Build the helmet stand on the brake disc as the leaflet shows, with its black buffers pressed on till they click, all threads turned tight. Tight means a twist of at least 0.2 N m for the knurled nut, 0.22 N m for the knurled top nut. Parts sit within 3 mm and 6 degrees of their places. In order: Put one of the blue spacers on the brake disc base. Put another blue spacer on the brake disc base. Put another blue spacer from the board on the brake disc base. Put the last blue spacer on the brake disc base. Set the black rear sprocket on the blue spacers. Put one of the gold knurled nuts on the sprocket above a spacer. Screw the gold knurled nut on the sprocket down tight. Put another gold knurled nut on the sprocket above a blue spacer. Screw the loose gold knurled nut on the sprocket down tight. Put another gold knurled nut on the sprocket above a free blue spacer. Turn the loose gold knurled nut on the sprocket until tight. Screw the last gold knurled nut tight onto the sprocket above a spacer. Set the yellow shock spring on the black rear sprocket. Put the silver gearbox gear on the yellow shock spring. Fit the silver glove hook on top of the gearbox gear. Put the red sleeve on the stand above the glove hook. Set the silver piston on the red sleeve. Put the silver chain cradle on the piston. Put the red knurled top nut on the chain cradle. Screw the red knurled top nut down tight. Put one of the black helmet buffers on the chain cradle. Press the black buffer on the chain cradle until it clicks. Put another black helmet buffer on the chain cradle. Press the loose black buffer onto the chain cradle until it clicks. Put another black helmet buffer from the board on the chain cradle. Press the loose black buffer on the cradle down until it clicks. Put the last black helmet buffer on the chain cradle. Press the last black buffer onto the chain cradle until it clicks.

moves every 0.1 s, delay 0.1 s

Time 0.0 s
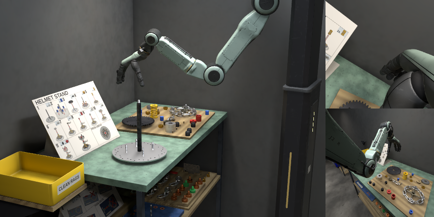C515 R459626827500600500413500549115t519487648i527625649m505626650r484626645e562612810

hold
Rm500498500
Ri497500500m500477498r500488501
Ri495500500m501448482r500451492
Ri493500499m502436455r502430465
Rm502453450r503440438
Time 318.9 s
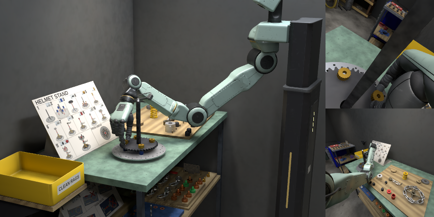C515 R459671739506600492454496411008t518538648i521576649m508553576r487551568e538657788

Ri502484495
R500499500500500501500t502512497i501489497
R499500500500502501500t500503499i500497499
R499500500500499500500t500499500i501500500
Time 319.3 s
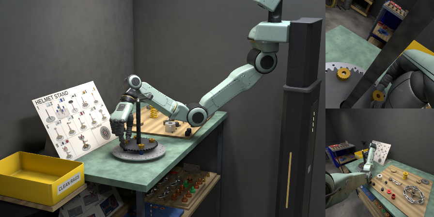C515 R459671738506600492454496412009t519537648i521576649m508554576r487551568e538657788

R499500500500484500500i500501500
R499500500500470500500i500501500
R500500500500467499500t499500500
R500500499500470499500
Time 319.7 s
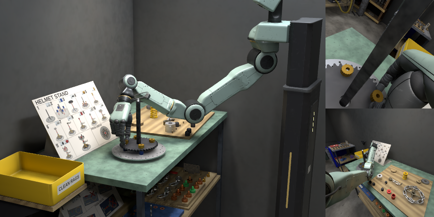C515 R458671738507600494474496404012t519535648i521578650m508554575r487551568e534651788

R501499499500474500500
R501499500500478500500
R500499500500481500500
R499499500500482500500t501503499m500498514r500497512
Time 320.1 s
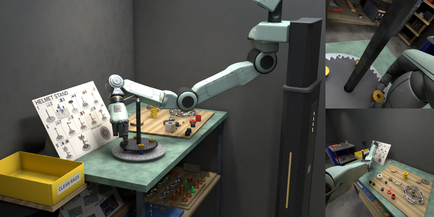C515 R459671738510600497514496401012t519535648i521578649m508554575r487551568e526636786

R500499499500487500500t502512497i501490498m500498512r500497510
R501499499500493500500t503521494i503481494m500500505r500499504
R500500500500503501500t503522493i503480493m500500496r500500497
R500500500500513501500t502519494i502484495m500500496
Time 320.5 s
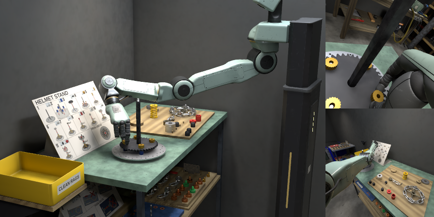C515 R459671738510599499534496406008t519537648i521576649m508552586r487549577e521623784

R500500501500517500500t501515496i501489497m500500496r500500497
R500500501500518500500t502516495i502487496m500500496r500501497
R500500500500521500500t502517495i502485496r500501497
R500500500500525500500t502518495i503484495m500500497r500501497
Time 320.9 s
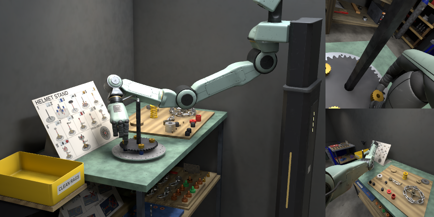C515 R458671738509600497512496401008t519537648i521576649m508552580r487549572e526637786

R500500501500527500500t502521493i503482494m500501497r500501497
R500500501500530500500t502523492i503480493
R501500501500531500500t502518495i502484495m500501499r500501499
R500500500499523500500t501507498i501494498m500500501r500500501
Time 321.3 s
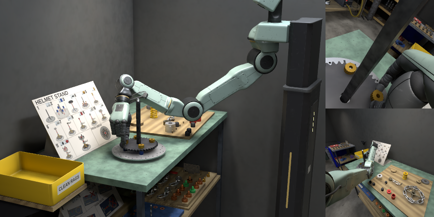C515 R458671739507600494471496404008t519538648i521576649m508553576r487550568e534652788

R500500500t500499500i501500500m500499501
R499500500500489500500i500501500m500499501r500499501
R499500499501472500500t500499500i500501500
R499500499500468500500
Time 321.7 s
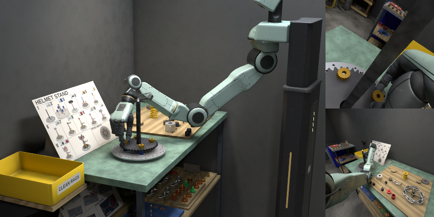C515 R459671739506600492459496409010t519536648i521578649m508552577r487550569e537656788

R500500499500470500500
R501499500500472500500
R500499500500476500500
R500499499500480500500
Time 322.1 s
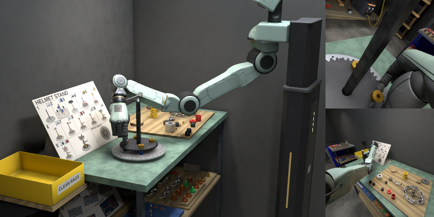C515 R459671738509600496504496400011t519535648i521578649m508552577r487550569e528641787

R500500499500482500500t500500501i499502500m500500503r500499503
R500499500500485500500i499499501m499500512r500499510
R501499500500491500500i499498501r500499510
R500500500500500500500i500496500
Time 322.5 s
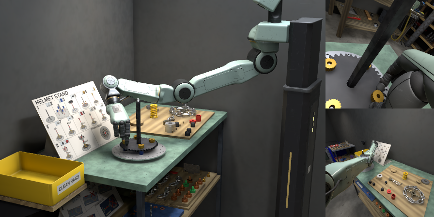C515 R459671738510600499531496405012t519534649i520579650m508552582r487549573e522625784

R499500500500510500500t501508498i501495498m500501502r500500502
R499500501500516500500t502516495i502489496m500500497r500500497
R500500501500518500500t502517495i502488496
R501499501500520500500t502517495i502486496m500500496r500500496
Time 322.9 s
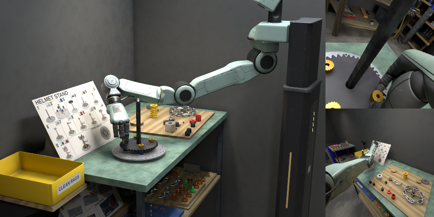C515 R458671738510600498521496402009t519537649i521576649m508552588r487548579e524632785

R501499500500524500500t503522493i503480493m500500496r500500496
R500500500500526500500m500500496
R500499501500529500500i503482494m500500496r500500497
R501499501500532500500t503520494i502484495r500501497
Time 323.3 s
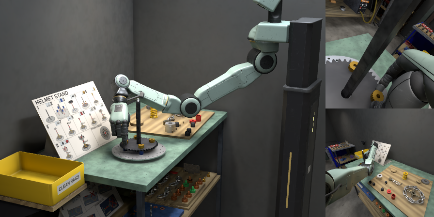C515 R458671738508600495486496401007t518537648i521575649m508552583r487548574e531647788

R501499501500526500500t502509498i501492498m500500499r500500499
R500499500500514500500t500499500i499500500m500500502r500500502
R499500500500496500500
R499500499500476500500t500499500i500501500
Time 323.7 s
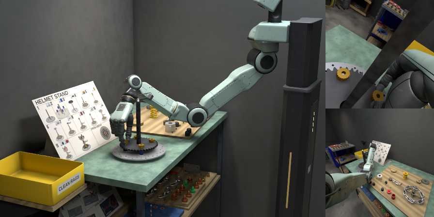C515 R459671739506600492452496413009t518537649i521577650m508552581r487549572e539657788

R499500500500468500500
R500500500500469500500
R501499499500471500500t500500499
R501499499500475500500
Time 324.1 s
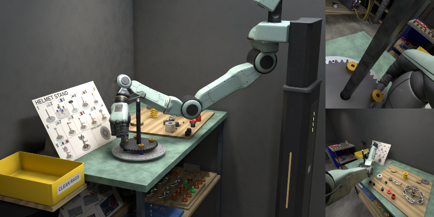C515 R458671738508600495490496401011t518535649i521578650m508552583r487549574e531646787

R500499500500479500500
R499500500500481500500
R500499500500484500500t501501501i499501501m500500507r500500506
R501499500500489500500t501501500i499498499
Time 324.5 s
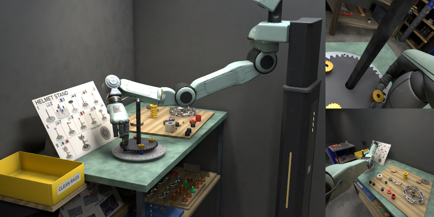C515 R458671738510600498524496403012t518535648i521578650m508553583r487549574e523630785

R501499500500497500500t502512498i501488497m500500502r500500502
R500500500500508500500t503521494i504479493m500500496r500500496
R499501500500515500500t503524492i504477492r500500496
R500500501500517500500t503524492m500500496r500500497
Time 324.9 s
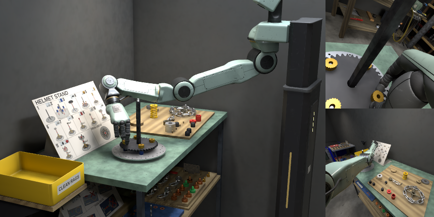C515 R459671738510600499529496404009t519536648i521576649m508552586r487549577e523627784

R500500501500519500500m500500496r500500497
R500500500500523500500m500500496r500500497
R500500501500525500500m500500496r500501497
R500500501500528500500m500500496r500501497
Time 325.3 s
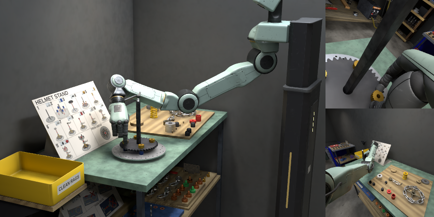C515 R459671738509600496499496400008t519537648i521576649m508552581r487549573e529642787

R499500501500532500500t503522493i503479493r500501497
R500500501500529501500t502513496i502487496m500500499r500500499
R500500500500518501500t500502499i500498499m500500502r500499501
R500500500500502500500t499500500i500501500r500499502
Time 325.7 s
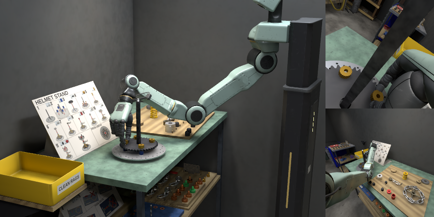C515 R459671739506600493457496410008t520537648i521576649m508552577r487550570e538656788

R499500500500482500500t499500500
R499500500500469500500t499500500i500501500
R500500499500467499500t500500499
R500500499500470499500
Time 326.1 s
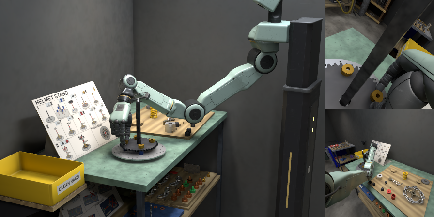C515 R458671739507600494475496403011t519535648i521578650m508552579r487549571e534651788

R500499499500474500500i500499500
R500499500500479500500t500501500
R500499500500481500500t501497501i499501501m500500510r500500508
R500499500500482500500t501503500i500497499m500500509
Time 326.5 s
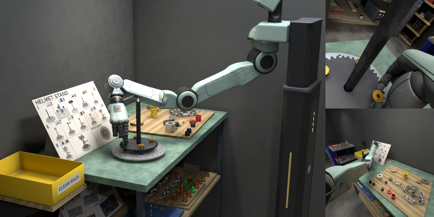C515 R458671738509600498515496401011t519535648i521578650m508552580r487549572e525635786

R501499499500487500500t501512498i501488497m500500504r500500503
R501499499500494500500t502522494i503479493m500500497r500500496
R500500500500505501500t502523493i503478493r500500496
R500500501500513500500t502523492m500500496r500500497
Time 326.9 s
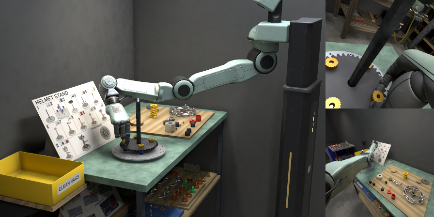C515 R459671738510599499534496406008t520537648i521576649m508552586r487549576e521623784

R500500501500517500500t502523492m500500496r500500497
R500500501500518500500m500500496r500501497
R500500501500521500500t504522493m500500496r500501497
R500500501500525500500m500500496r500501497
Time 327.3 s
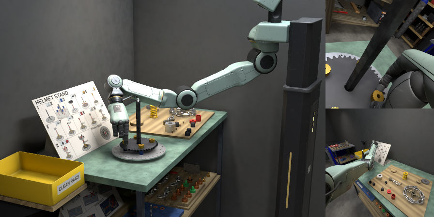C515 R459671738509600497511496401007t519538648i521576649m508552581r487549572e526637786

R500500501499528500500t503520494i503480494r500501497
R500500501500531500500t503519494i503482494m500501498
R500500501500531500500t502514496i502486496
R500500500500521500500t501505499i501495499m500500501r500500501
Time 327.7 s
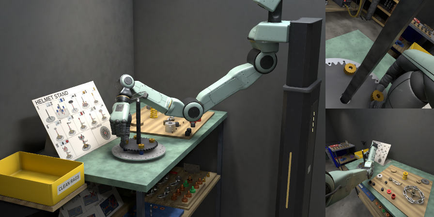C515 R459671738507600494470496405007t519538648i521576650m508552577r487550569e535652788

Rt499500500i500500499
R499500500500488500500t500499500i500501500
R499500500500471500500
R499500500500467500500t500500499i500501500
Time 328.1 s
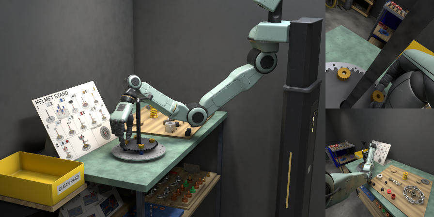C515 R459671738506600493459496409010t519536648i521577649m508552578r487550569e537655788

R500500499500469500500
R501499499500473500500
R500499499500478500500i500499500
R500500500500480500500
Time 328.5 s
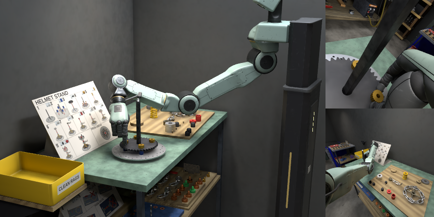C515 R458671738509600497505496400011t519535648i521578649m508552578r487550569e528640787

R500500500500481500500t500497501i499502500m500500506r500498506
R500499499500486500500t500498501i499500500m499500512r500498510
R501499500500492500500t501508499i501490498m499500508r500499507
R500499501500501500500t502519495i503480495m500501500r500501500
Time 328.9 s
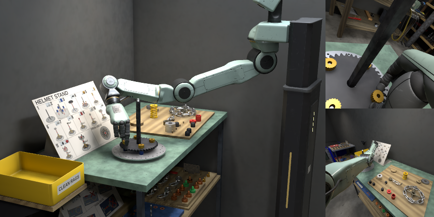C515 R458671738510600499531496405014t519533648i520580650m508552584r487548575e522625784

R499499501500511500500t503524492i504477492m500500496r500500496
R500500501500516501500m500500496r500500497
R500500500500518501500t502523493i504477492m500500496r500500497
R500499500500521500500m500500496r500500497
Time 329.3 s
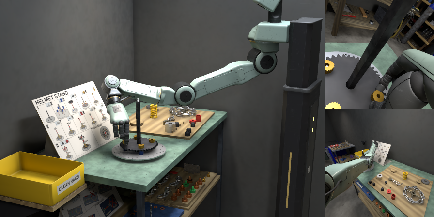C515 R459671738509600498520496402008t520537648i521576649m508552584r487549574e524633785

R500499501500524499500m500500496r500501497
R500500501500526500500t503522493i503479493m500500496r500501497
R500500501500529500500t503520494i502481494r500501497
R500500501500532500500t503518495i502483494m500501498r500501497
